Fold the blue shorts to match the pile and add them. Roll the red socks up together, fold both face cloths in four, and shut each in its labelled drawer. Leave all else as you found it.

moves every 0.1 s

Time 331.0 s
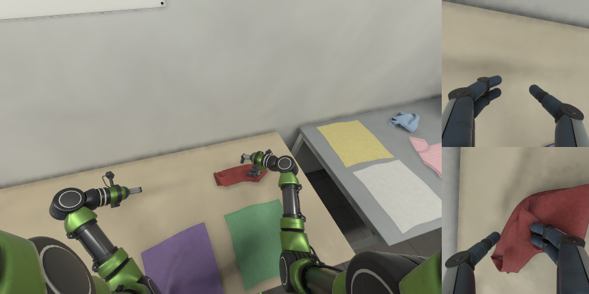C552 R536692371464588530569547444049t500466646i512533646m488533646e560656259 L411673327500589546597488522045t500532646i512469647m488469646e450657241 E500552

R495490503
R496485502
R497483502
R497482502
R499483501t500497500i500503500m500503500
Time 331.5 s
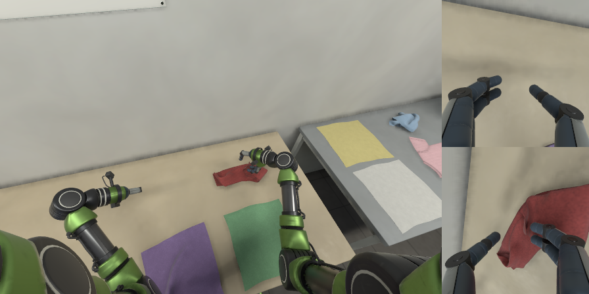C552 R535686372464588530569547445050t500466646i512533646m488533646e560655260 L411673327500589546597488522045t500532646i512469647m488469646e450657241 E500552

R507484495499500500500
R516486489499500499500
R524488484498501499500
R527488482499501498500t500499500
R528488481499502498500
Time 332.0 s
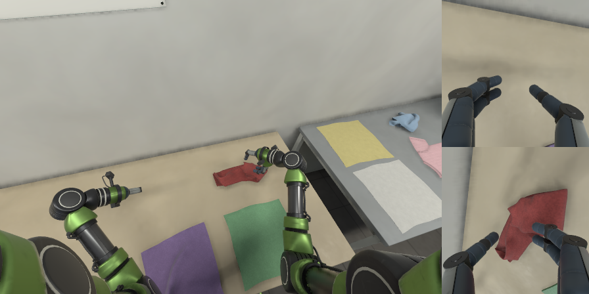C552 R541682369465589529569545443055t500463645i512536646m488535646e561656258 L411673327500589546597488522045t500532646i512469647m488469646e450657241 E500552

R528489481498502498500
R528490481498502498500
R527490482
R520492487
R511495492499500499500
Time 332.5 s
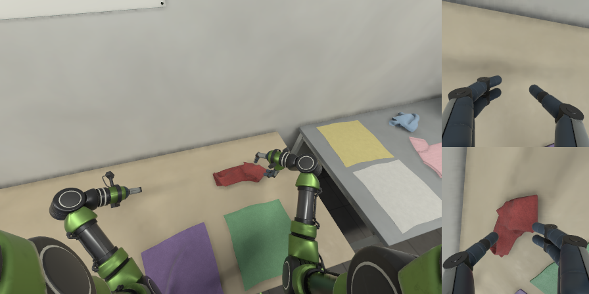C552 R552677362468590528569543441055t500463645i512536646m488536646e562656255 L411673327500589546597488522045t500532646i512469647m488469646e450657241 E500552

hold
R501499498
hold
hold
R493505506496500495500t500499500i500501500m500501500
R485511512492499490500
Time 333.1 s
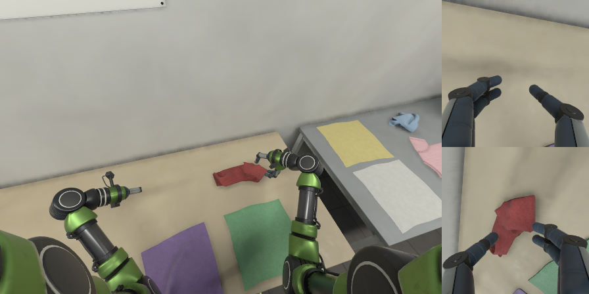C552 R552678361469591526569541441056t500463645i512536646m488536646e562656255 L411673327500589546597488522045t500532646i512469647m488469646e450657241 E500552

R479516518488498486500
R476517520487498484500m500501500
R475517521486498483500
R476517520487498483500
R481515515489499486500
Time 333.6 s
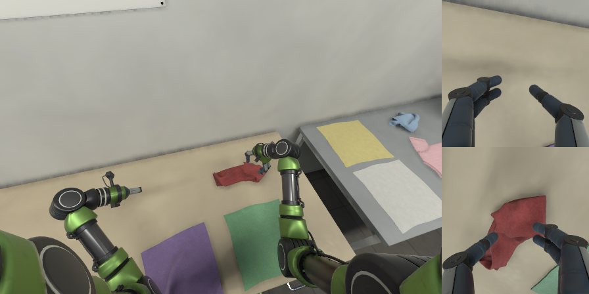C552 R543685369489599509577514438057t500462645i512536646m488537646e560653269 L411673327500589546597488522045t500532646i512469647m488469646e450657241 E500552

R487513510492500489500
R491513506493500491500
R493513505494500492500
R493513504494500492500
R494512504495500493500
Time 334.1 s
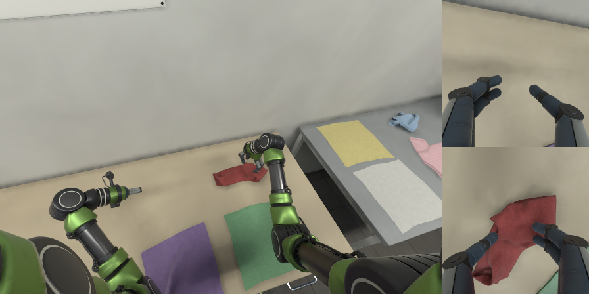C552 R540690372501600498578498437057t500462645i512536646m488537646e557650277 L411673327500589546597488522045t500532646i512469647m488469646e450657241 E500552

R496512503
R498511501498500497500
R500510500
R500510499
hold
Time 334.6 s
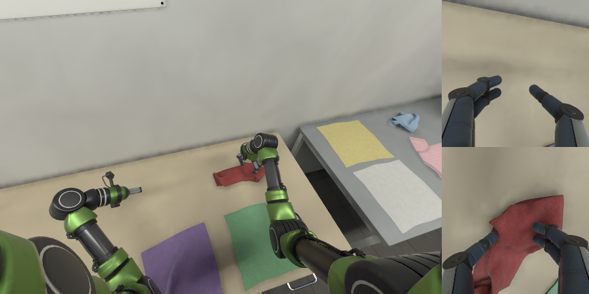C552 R538695373507600494577491437057t500462645i512536646m488537646e555649280 L411673327500589546597488522045t500532646i512469647m488469646e450657241 E500552

hold
hold
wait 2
Rt500504500i500497500m500497500
R501500499501500501500t500512498i500491499m500491499
R501500498t500523494i500482497m500482497
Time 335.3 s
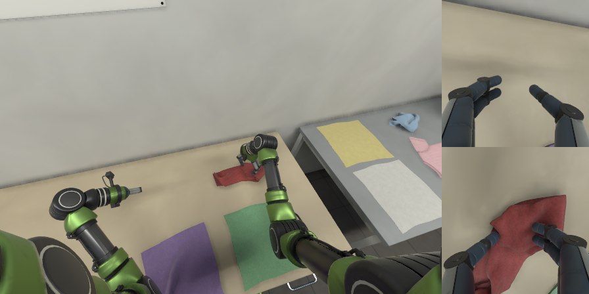C552 R538697373507600494577491437050t500467645i512533646m488534646e555650279 L411673327500589546597488522045t500532646i512469647m488469646e450657241 E500552

Rt500531489i500475494m500475494
R501500498t500524491i500479494m500479494
Rt500512496i500487497m500487497
R502500499t500498503i500499501m500499501
R502499499501500501500t500488507i500507504m500507504
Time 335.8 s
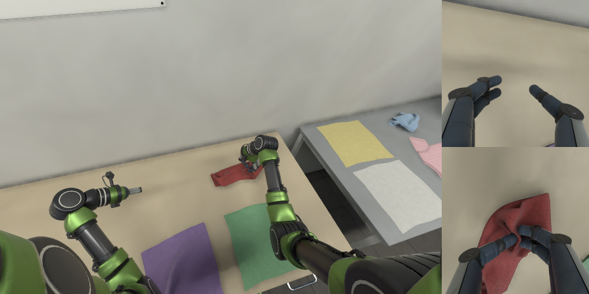C552 R539697372506600495578492437000t500494637i512511642m488511642e556650279 L411673327500589546597488522045t500532646i512469647m488469646e450657241 E500552

Rt500483508i500512505m500512505
R501500498t500487506i500508504m500508504
R501500498
R502500498t500499500
R502500499500500501500t500508497i500494498m500494498
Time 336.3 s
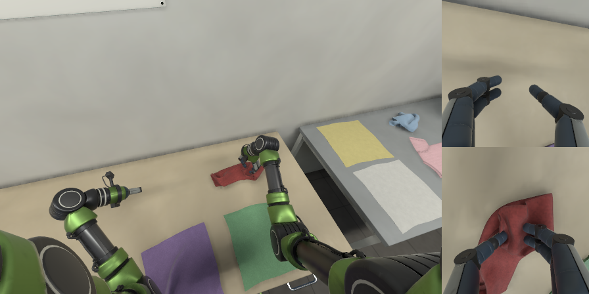C552 R539697372506600496578493437026t500478646i512521647m488521647e556650278 L411673327500589546597488522045t500532646i512469647m488469646e450657241 E500552

Rt500516494i500488496m500488496
R501500498t500524490i500481493m500481493
R501500498501500501500t500523488i500480492m500481492
R501500498t500518490i500483493m500483493
Rt500518490
